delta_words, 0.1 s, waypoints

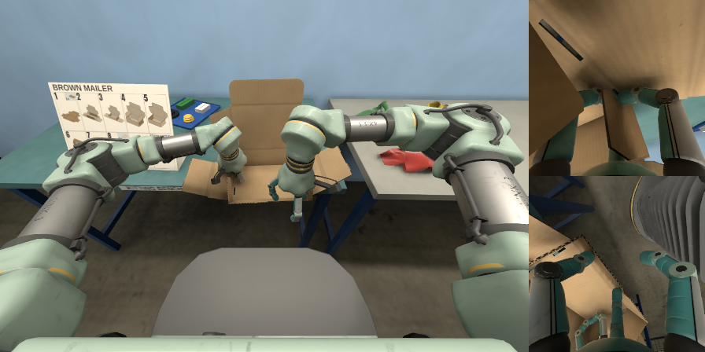R 77 422 286, 0 100 0, -83 0 -55, 75, tips 0 -45 147, 39 23 147, -40 23 147. L -105 485 465, 0 94 34, -100 1 -2, 0, tips 0 10 132, 6 -4 132, -4 -4 132. Base. Head 0 47. Camera 491, 0 73 68, 100 0 0

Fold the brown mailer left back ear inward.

R left 2 down 1 away 40 tipaway 0 close 1t500499500i501499500m500499500 L left 2 down 10 away 2 tipaway 10 ccw 2 tipleft 1 open 15t500481486i479513477m523514475 B500500500
